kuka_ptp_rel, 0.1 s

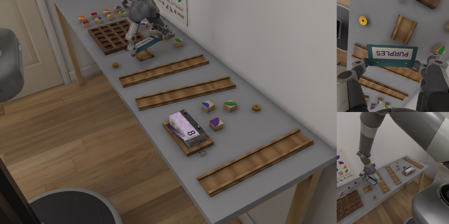R joints -30 46 -4 95 -9 44 -12, 590 251 103, 3 -2 -100, 91 42 2, 118, tips 0 -74 176, 30 102 174, 0 67 178, -30 104 173. Torso joints 886. Camera 297 -844 723, 23 72 -66, 93 -36 -7

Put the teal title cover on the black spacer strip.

PTP_REL {A1 3.04, A2 -0.92, A3 1.19, A4 1.98, A5 -0.77, A6 -1.41, A7 -4.69}
GRIP(102.7)
SET_middle({middle_x 0.0, middle_y -1.5, middle_z -0.5})
